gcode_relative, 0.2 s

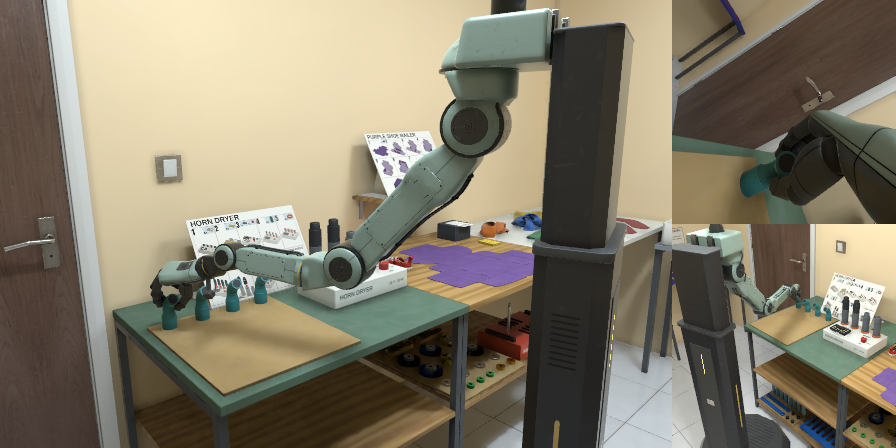R 897 107 86, 52 -16 -84, 77 50 39, 27, tips 19 32 149, 31 79 150, 9 78 151, -13 48 80. Base. Camera -232 968 584, 54 -82 -21, -84 -55 -2

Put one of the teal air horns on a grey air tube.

G91 G1 X0.2 Y0.2 Z0.6 A0.0 B0.0 C0.0 S10.1
M100 (thumb) 1.9 13.7 -4.0
M100 (index) -0.2 -5.7 -2.2
M100 (middle) -0.9 -5.7 -2.7
M100 (ring) 0.6 -0.4 -3.3
